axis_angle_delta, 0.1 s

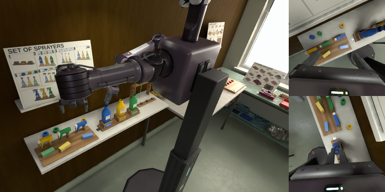R 434 175 1021, 9 31 -95, 96 -27 0, 13. L 423 397 1050, 23 -13 -96, -50 -87 0, 110. Base. Camera -351 731 1691, 55 -65 -53, -70 -70 13

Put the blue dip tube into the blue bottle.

right position: 0.1 0.1 -0.4; gripper: 0.0
left position: 0.0 0.0 0.0
base: 0.0 0.0 0.0
